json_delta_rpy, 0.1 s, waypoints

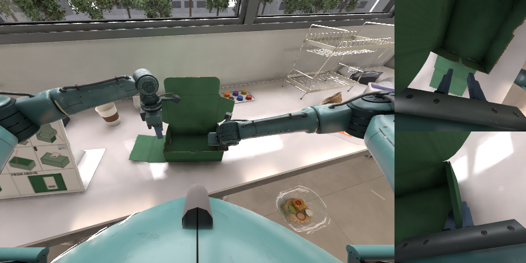R 492 -97 856, 51 1 -86, 2 -100 0, 9. L 479 151 941, 0 0 -100, -98 -20 0, 35. Base. Head 0 46. Camera 109 0 1324, 70 0 -72, 0 -100 0

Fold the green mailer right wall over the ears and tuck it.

{"right": {"position": {"x": 2.0, "y": -0.2, "z": -4.1}, "rotation": {"roll": -0.9, "pitch": -1.6, "yaw": -0.5}, "grip": 0.00}, "left": {"position": {"x": -1.0, "y": 7.9, "z": 2.0}, "rotation": {"roll": 0.0, "pitch": 0.0, "yaw": 5.4}, "grip": 0.03}, "base": {"forward": -0.1, "left": -0.1, "turn_left": 0.0}, "head": {"pan": 0.0, "tilt": -0.2}}
